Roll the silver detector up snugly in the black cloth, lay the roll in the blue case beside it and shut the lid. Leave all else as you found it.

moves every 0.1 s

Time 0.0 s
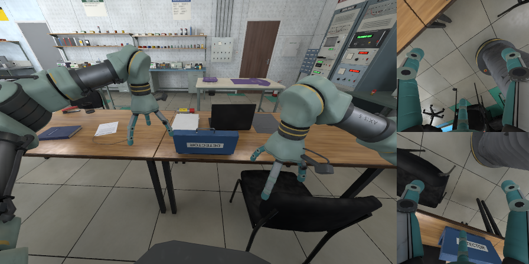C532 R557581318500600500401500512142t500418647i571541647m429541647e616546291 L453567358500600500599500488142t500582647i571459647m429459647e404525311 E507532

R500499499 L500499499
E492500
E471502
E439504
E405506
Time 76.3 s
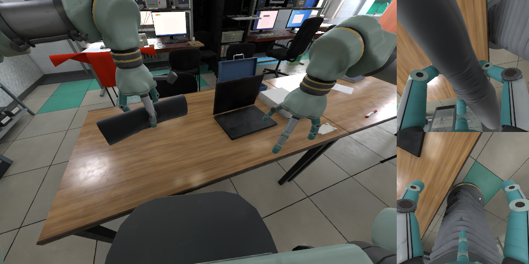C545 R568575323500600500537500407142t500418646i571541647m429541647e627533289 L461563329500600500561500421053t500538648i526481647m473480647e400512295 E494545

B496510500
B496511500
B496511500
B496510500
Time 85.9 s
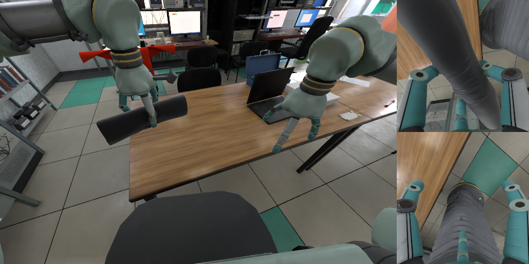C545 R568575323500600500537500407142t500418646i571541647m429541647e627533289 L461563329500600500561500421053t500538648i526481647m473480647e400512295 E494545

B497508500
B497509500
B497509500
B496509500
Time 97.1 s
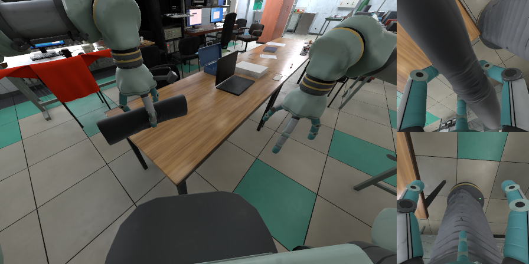C545 R569575324500600500537500407142t500418646i571541647m429541647e628533289 L461563329500600500561500421054t500538648i526481647m473480647e401512295 E494545

B499507492
B499506493
B499504495
B499503496
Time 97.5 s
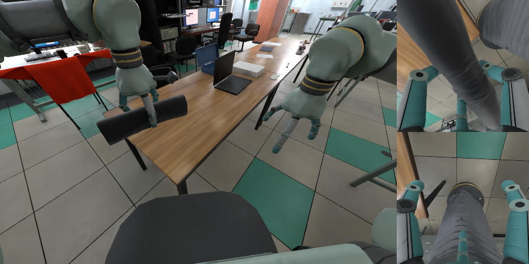C545 R569575324500600500537500407142t500418646i571541647m429541647e628533289 L461563329500600500561500421054t500538648i526481647m473480647e401512295 E494545

hold
hold
B500501499
B500502498
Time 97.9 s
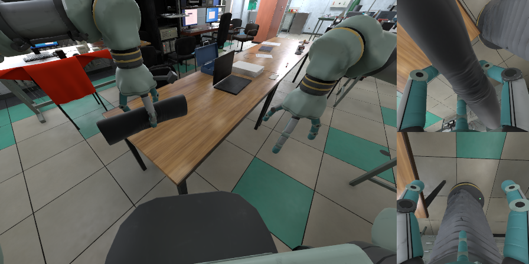C545 R569575324500600500537500407142t500418646i571541647m429541647e627533289 L461563329500600500561500421054t500538648i526481647m473480647e400512295 E494545

B500503496
B500504495
B499505493
B499507492
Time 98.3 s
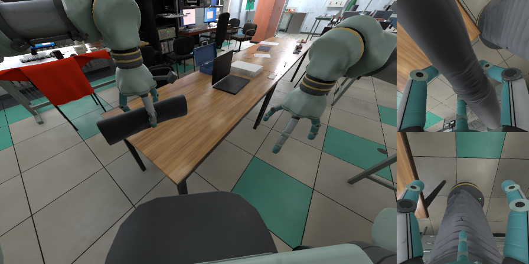C545 R568575324500600500537500407142t500418646i571541647m429541647e627533289 L461563329500600500561500421054t500538648i526481647m473480647e400512295 E494545

B499508491
B499508490
B498509489
B498510488
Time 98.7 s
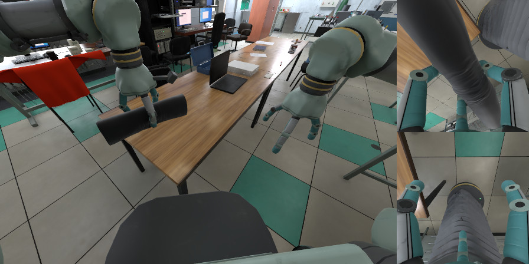C545 R568575324500600500537500407142t500418646i571541647m429541647e627533289 L461563329500600500561500421054t500538648i526481647m473480647e400512295 E494545

B499510487
B499510487
B499511487
B498511487
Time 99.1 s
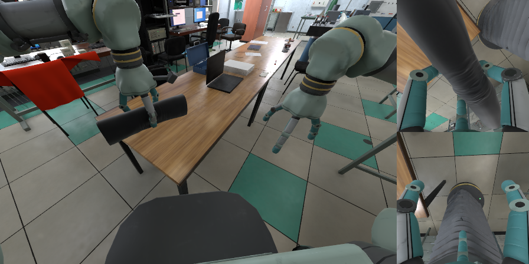C545 R569575324500600500537500407142t500418646i571541647m429541647e627533289 L461563329500600500561500421054t500538648i526481647m473480647e400512295 E494545

B498511486
B498511486
B499511486
B499511487
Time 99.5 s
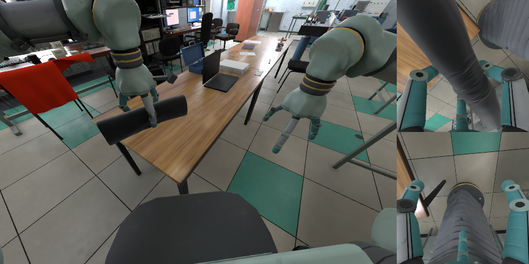C545 R569575324500600500537500407142t500418646i571541647m429541647e627533289 L461563329500600500561500421054t500538648i526481647m473480647e400512295 E494545

B499510488
B498509489
B498509490
B499508490
